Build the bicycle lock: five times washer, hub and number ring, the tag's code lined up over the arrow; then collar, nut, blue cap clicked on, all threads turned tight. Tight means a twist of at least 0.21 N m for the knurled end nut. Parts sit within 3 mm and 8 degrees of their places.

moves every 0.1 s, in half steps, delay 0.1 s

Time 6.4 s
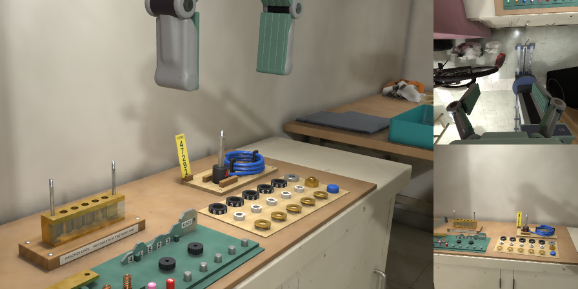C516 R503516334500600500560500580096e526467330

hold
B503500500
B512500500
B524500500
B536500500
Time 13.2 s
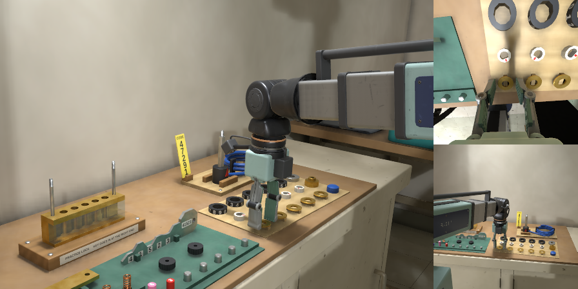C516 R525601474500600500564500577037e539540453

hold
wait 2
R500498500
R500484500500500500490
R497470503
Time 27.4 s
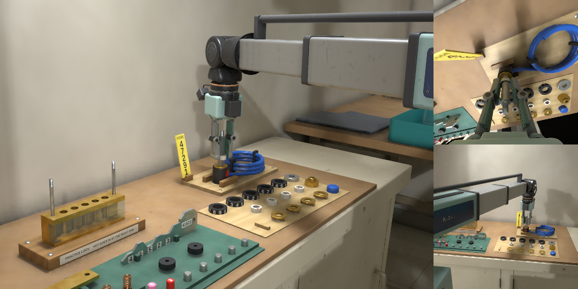C516 R505588531500600500582500557021e517530510

hold
hold
R500502500
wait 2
R500502500500500500524
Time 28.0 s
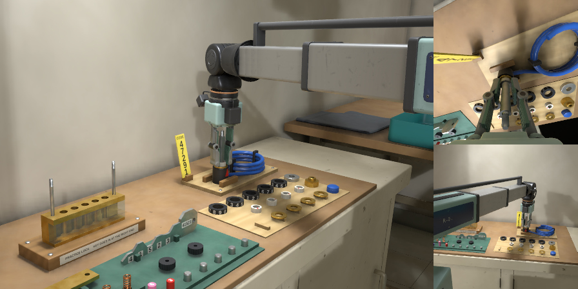C516 R505590531500600500582500557021e517531510

hold
hold
hold
hold
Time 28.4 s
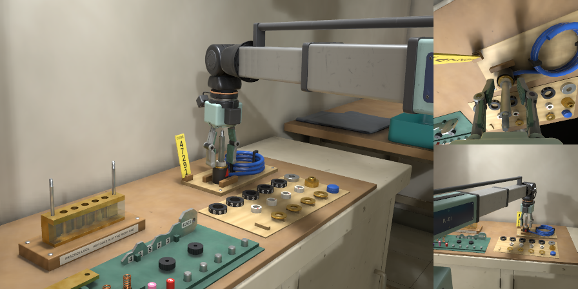C516 R505590531500600500582500557045e517531510

hold
R500492500
R501476497
R509468479500490500500
R521470449500472500500
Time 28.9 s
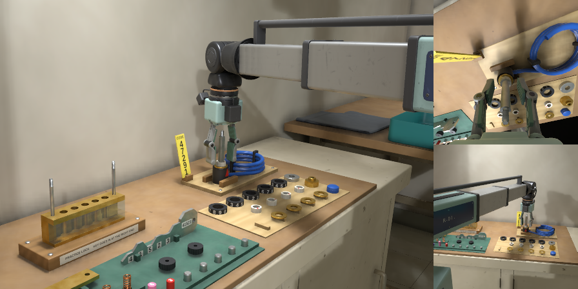C516 R505587531500600500581500558045e518529509

R523486419500450500500
R514504401500430500500
R499520394500416500500
R488528394500410500500
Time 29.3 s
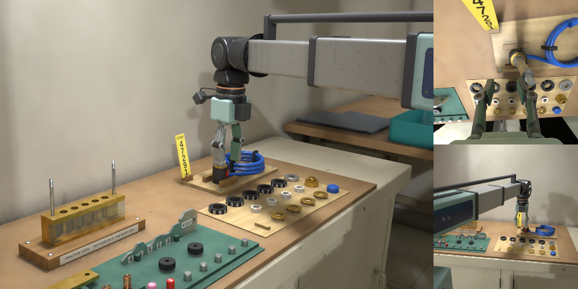C516 R508587515500600500554500584045e521528494

R482534396500418500500
R481538398500434500500
R482540413500458500500
R488538434500478500500
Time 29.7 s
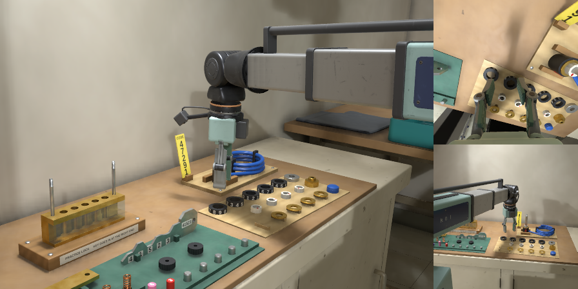C516 R505593497500600500514500599045e519533476

R494528462
R496516482
hold
hold
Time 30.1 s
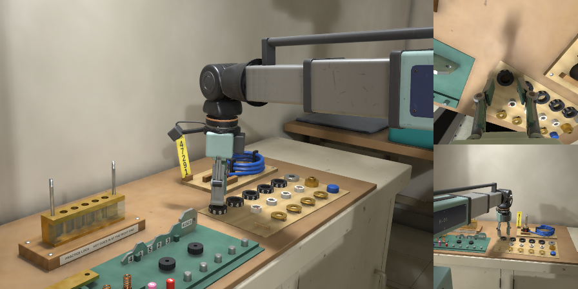C516 R504597492500600500511500599045e518536472

hold
hold
R502510499
R502522499
R500530500
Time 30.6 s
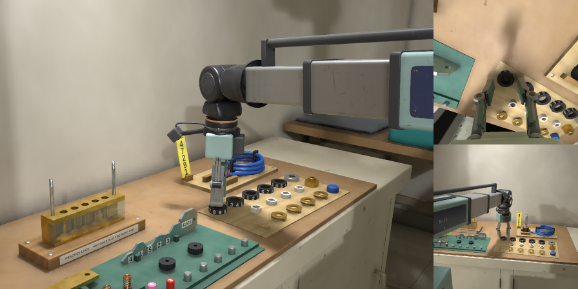C516 R504598492500600500511500599045e518537472

R500528500
hold
R500508500
hold
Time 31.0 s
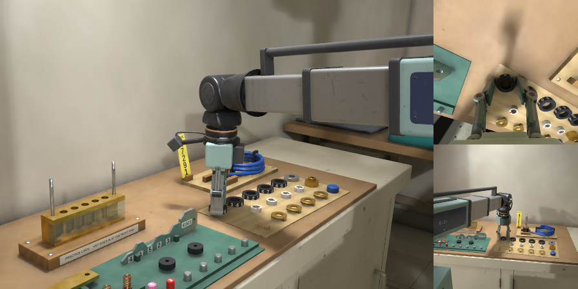C516 R504602492500600500511500599045e518541472

hold
hold
R500500500500500500484
hold
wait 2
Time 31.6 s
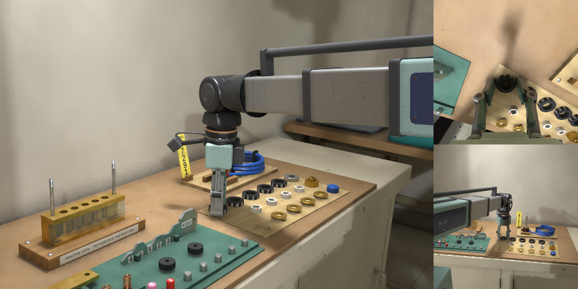C516 R504602492500600500511500599042e518541472

hold
hold
R500498500
R500486500500500500490
R501470502
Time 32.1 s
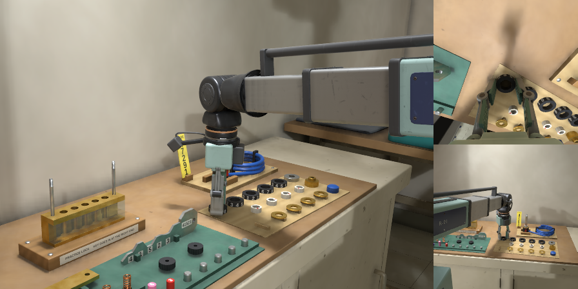C516 R504601492500600500511500599037e518541472

R501444508500504500500
R501424519500510500500
R500414540500522500500
R501412564500534500500
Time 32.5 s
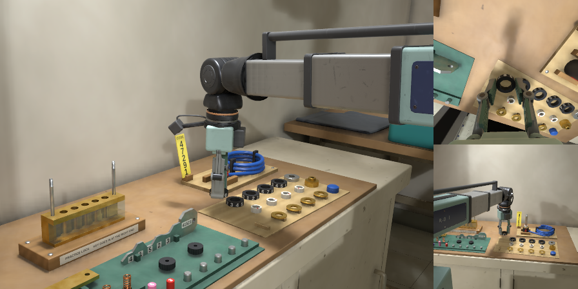C516 R504590495500600500517500599037e518531475

R501416581500546500500
R503420588500554500500
R503424593500556500500
R502430597500552500500
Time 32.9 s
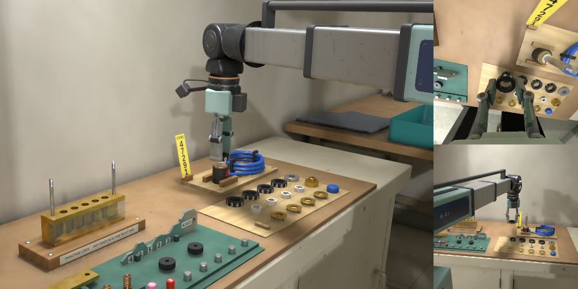C516 R504575510500600500546500589037e518518489

R503438599500540500500
R502452597500528500500
R503472582500516500500
R502492563
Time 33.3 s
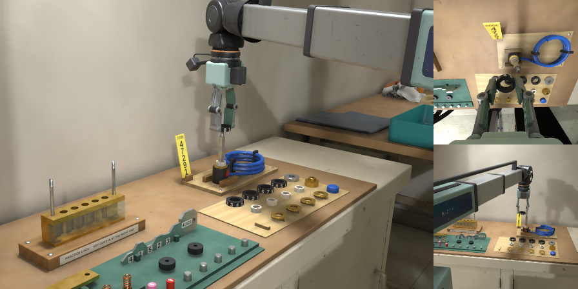C516 R505566527500600500563500578037e517510506

R501506536
R501512515
R501512504
R500510500
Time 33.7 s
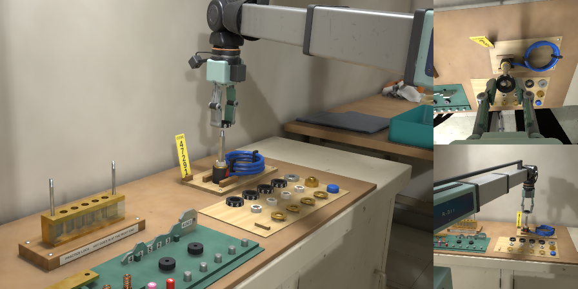C516 R505567531500600500563500577037e517511510

hold
hold
hold
R500508500501500502500
R500516500500500506500
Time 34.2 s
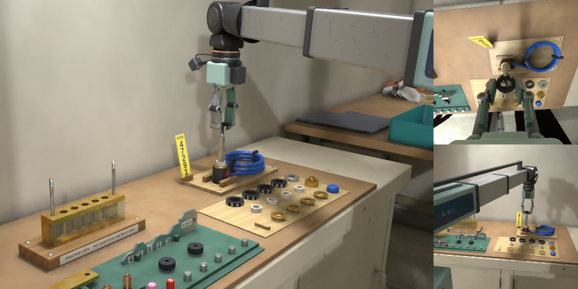C516 R505568531500600500563500577037e517512510

R500530500
R500542500
R500560500
R500570500
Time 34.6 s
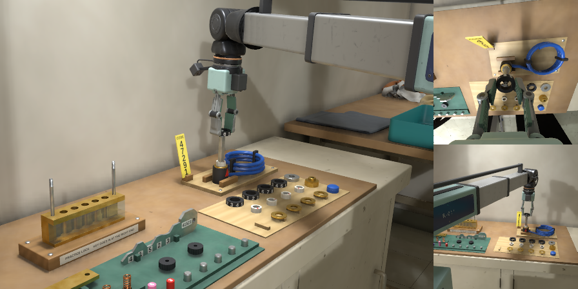C516 R505574532497600500563502577037e519518510

R500566500
R500554500
R500538500
R500528500
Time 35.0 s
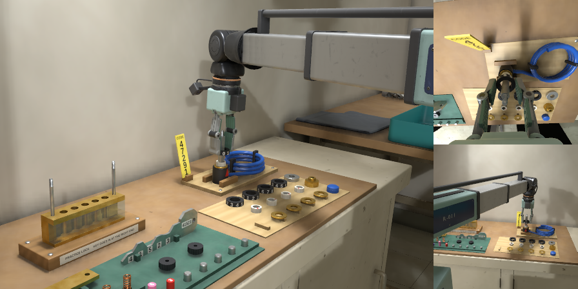C516 R505585531497600500563502577037e519527510

R500518500
R500512500
R500506500
hold
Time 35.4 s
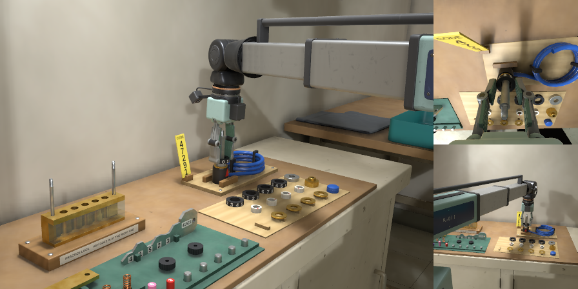C516 R505588532497600500563502577037e519530510

hold
R500506500501500497500
R500512500500500494500
R500514500
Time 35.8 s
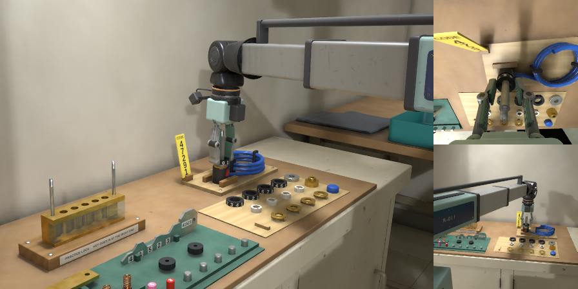C516 R505589531498600500563501577037e518530510

R500510500
hold
hold
R500502500500500500510
R500502500500500500508
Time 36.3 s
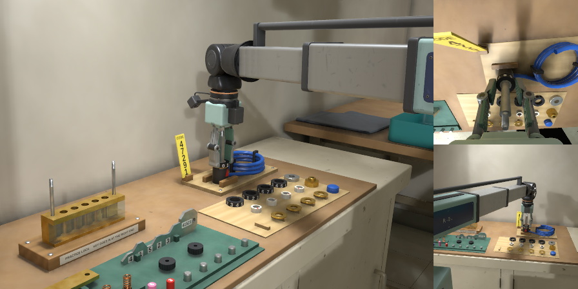C516 R505590531500600500563500577037e517531510

hold
hold
hold
hold
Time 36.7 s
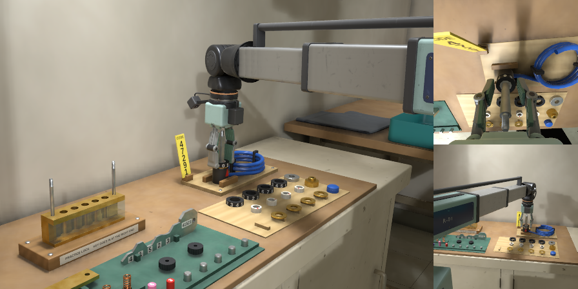C516 R505590531500600500563500578045e517532510

R503494497
R510486492
R527482475
R546486451
R560494426
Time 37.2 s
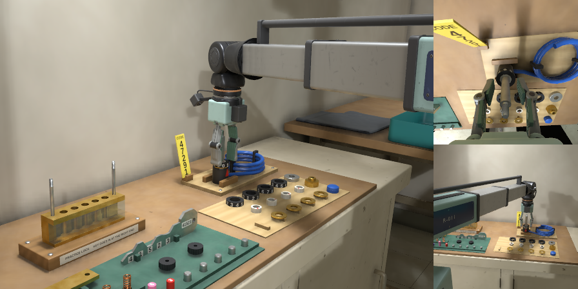C516 R509588528500600500563500577045e521529506

R564502408
R563508400500502500500
R559512396
R559514395
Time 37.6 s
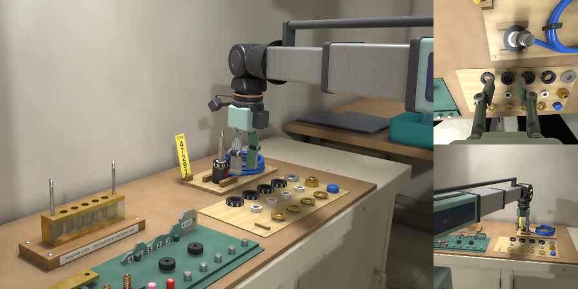C516 R519589513500600500564500577045e529530493

R557516395
R556518398
R551524404500502500500
R544528419
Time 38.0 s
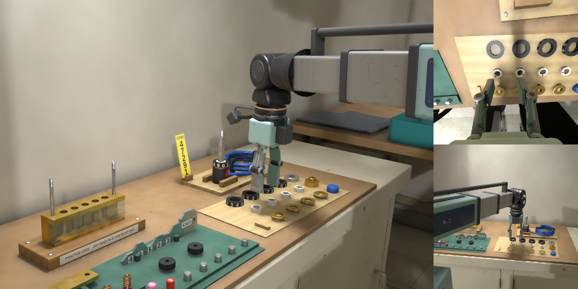C516 R530592492500600501564500577045e542533470

R531530441
R518524468
R508514486497500499500
hold
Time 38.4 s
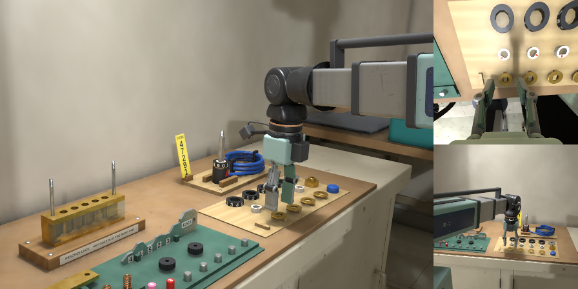C516 R534596485500600501565500576045e546536463

R500500500
hold
hold
R500510500
R500518500
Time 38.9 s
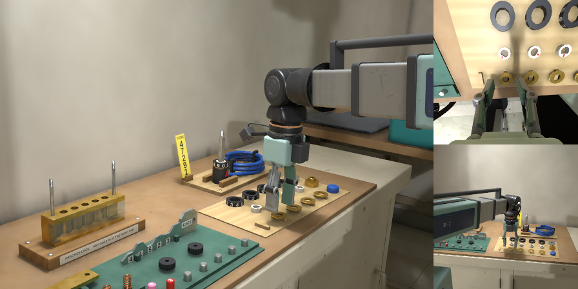C516 R534597484500600500565500576045e546536463

R500524500
R500520500
R500514500
hold
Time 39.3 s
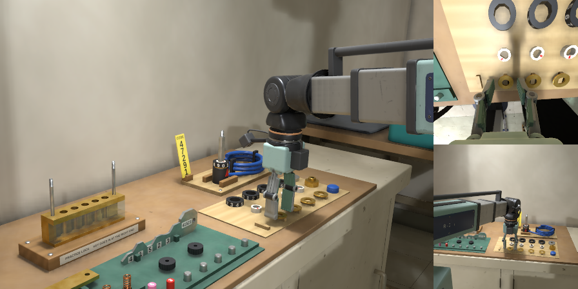C516 R534601484500600500565500576045e546539463

hold
hold
R500500500500500500478
hold
hold
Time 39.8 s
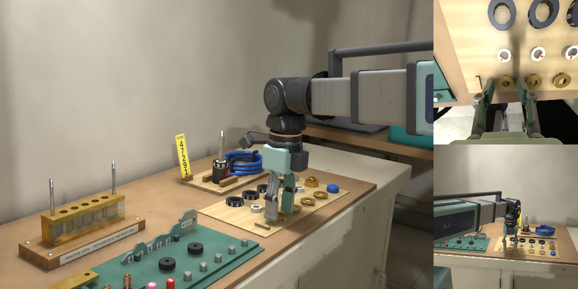C516 R534601485500600500565500576034e546540463

hold
R500498500
R500484500
R497466503
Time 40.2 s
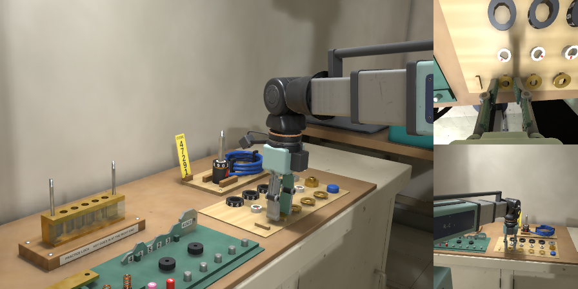C516 R534600485500600500565500576031e546539463

R482444526
R467432553
R450426578500498500500
R443426592500496500500
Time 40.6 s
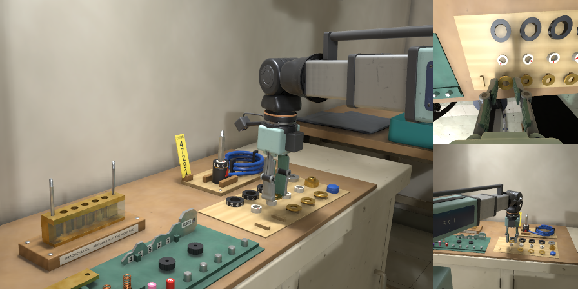C516 R529589492500600500564500577031e541530471

R439428598500494500500
R437430600500494500500
R437434600500494500500
R437436600
